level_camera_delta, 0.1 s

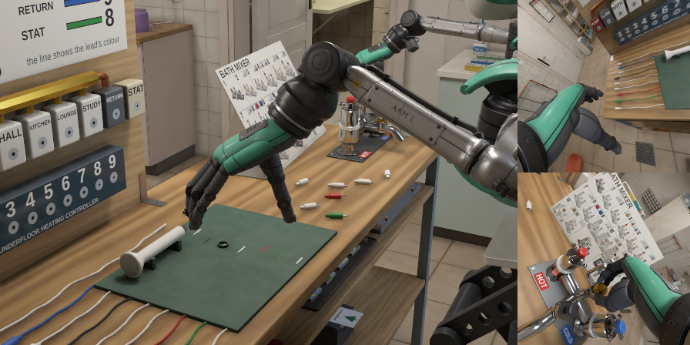R 285 487 1867, -9 98 17, -100 -9 -2, 21, tips 15 28 125, 24 64 126, 6 65 126, -10 40 66, -21 39 60. L -22 375 814, -1 100 0, 100 1 -1, 96, tips 15 12 123, 21 -106 124, 4 -106 125, -13 -107 122, -28 -104 102. Base. Camera 648, 0 36 93, 100 0 0

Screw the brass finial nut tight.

R500500500500501500484t500509497i500497498m500496498r500500498l500500498 L500500500 B500500500
